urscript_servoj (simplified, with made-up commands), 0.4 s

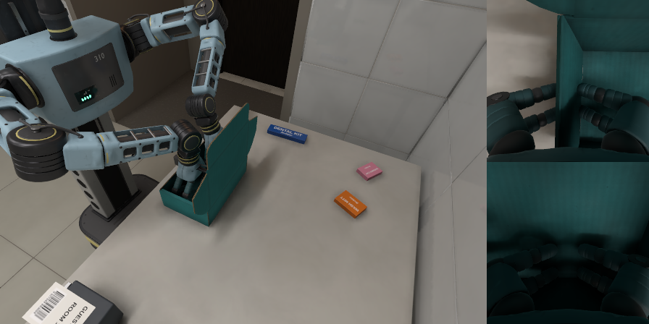R joints 93 16 -107 85 -85 73 -26, 479 -25 -4, 1 1 -100, 6 -100 -1, 24, tips 19 -20 110, 19 20 110, -19 20 109, -19 -21 110. L joints 113 25 -129 106 -101 57 -2, 516 114 18, 37 7 -93, 9 -99 -4, 17, tips 19 18 107, 19 -16 105, -19 -16 106, -19 21 108. Torso joints 582. Base. Camera 865 -425 684, -33 61 -72, 86 50 4
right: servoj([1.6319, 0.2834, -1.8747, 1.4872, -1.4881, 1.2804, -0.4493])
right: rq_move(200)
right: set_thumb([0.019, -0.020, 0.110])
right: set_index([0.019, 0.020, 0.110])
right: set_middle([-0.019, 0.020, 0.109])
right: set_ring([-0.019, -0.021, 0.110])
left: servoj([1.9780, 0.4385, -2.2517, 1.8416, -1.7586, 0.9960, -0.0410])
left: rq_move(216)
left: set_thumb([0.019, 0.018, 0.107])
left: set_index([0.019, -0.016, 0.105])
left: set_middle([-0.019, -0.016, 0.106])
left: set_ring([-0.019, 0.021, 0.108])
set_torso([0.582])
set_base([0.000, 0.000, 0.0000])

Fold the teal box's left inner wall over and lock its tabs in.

right: servoj([1.6161, 0.2813, -1.8851, 1.4762, -1.4939, 1.2710, -0.4529])
right: rq_move(193)
right: set_thumb([0.019, -0.021, 0.111])
right: set_index([0.019, 0.023, 0.111])
right: set_middle([-0.019, 0.026, 0.114])
right: set_ring([-0.019, -0.021, 0.111])
left: servoj([1.9703, 0.4423, -2.2551, 1.8424, -1.7701, 0.9918, -0.0421])
left: rq_move(254)
left: set_thumb([0.019, 0.013, 0.105])
left: set_index([0.019, -0.010, 0.103])
left: set_middle([-0.019, -0.010, 0.103])
left: set_ring([-0.019, 0.008, 0.101])
set_base([0.000, 0.000, 0.0002])
